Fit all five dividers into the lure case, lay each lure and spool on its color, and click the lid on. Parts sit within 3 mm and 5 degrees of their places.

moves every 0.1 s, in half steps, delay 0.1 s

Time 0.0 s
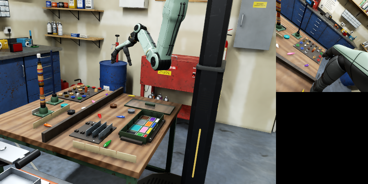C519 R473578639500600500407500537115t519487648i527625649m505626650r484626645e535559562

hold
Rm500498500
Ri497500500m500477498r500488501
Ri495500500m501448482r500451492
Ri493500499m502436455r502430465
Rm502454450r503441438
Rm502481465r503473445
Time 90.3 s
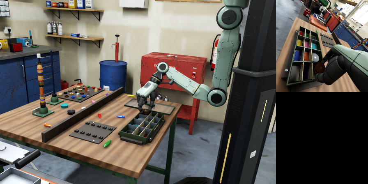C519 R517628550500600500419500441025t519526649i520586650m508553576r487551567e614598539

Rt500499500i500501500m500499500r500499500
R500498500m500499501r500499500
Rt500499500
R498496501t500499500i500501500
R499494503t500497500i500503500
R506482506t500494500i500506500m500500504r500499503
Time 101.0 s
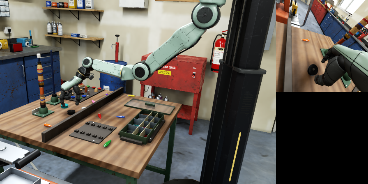C519 R405628557500600500409500459036t520519649i520594650m508553589r487548580e510569542

R502512492
R507524484
R509534483
R507538484t500502500i500499500
R504534491
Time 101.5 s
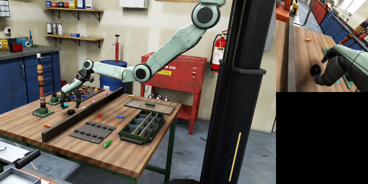C519 R406632555500600500409500459036t520519649i520594650m508553589r487548580e512570541

R502526499t500506499i500495500m500500499r500500498
R501514502t500501500i500498500m499500501r499500500
Rt500503500i500497500m499500500r499500500
Rt500498500i500501500m500500501r500500501
Rt500501500i500499500
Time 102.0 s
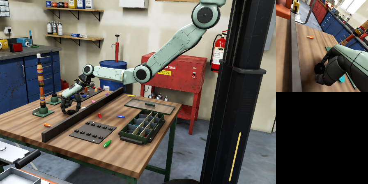C519 R407638554500600500409500459031t520522649i520591650m508553589r486548579e512571540

Rt500503500i500496500
Rt500504500
Rt500504500i500496500
Rt500504500i500496500
Rt500499500i499500500
Rt500503499i500496499m500500499
Rt500507499i501492499m500500496r500500497
Rt500510498i501489498r500500496
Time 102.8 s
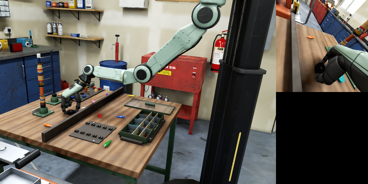C519 R407638554500600500409500459025t520526648i519588650m508553589r487548579e512571540

Rm500500496
Rt500510498i501489498m500500496r500500497
Rm500500496r500500497
Rm500500496r500500497
R500496500m500500496r500501497
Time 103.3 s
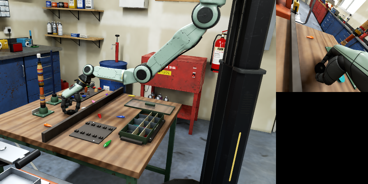C519 R407638554500600500409500459024t520527648i519587650m508553582r487548574e512571540

R500478500m500500496r500501497
R502456496
R518438487500496500500m500501497r500501497
R535430477500492500500
R560444464500486500500
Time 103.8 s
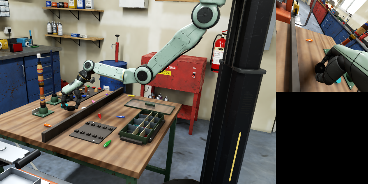C519 R408629553500600500409500458024t520527648i519587650m508553577r486550570e514573539

R581468451499482498500r500502499
R593488442499480498500
R598496438499478498500
R602502436498476497500
R600502437498476497500
